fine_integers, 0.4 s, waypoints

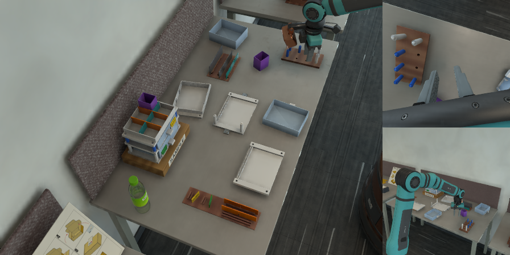R 685 121 749, 0 0 -100, -75 66 0, 30. Camera 94 1246 1860, 48 -39 -78, -70 -71 -8
68521,12121,74905,12996,-28600,-78,3016

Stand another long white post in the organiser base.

68569,3951,73528,13355,-28444,-78,3016
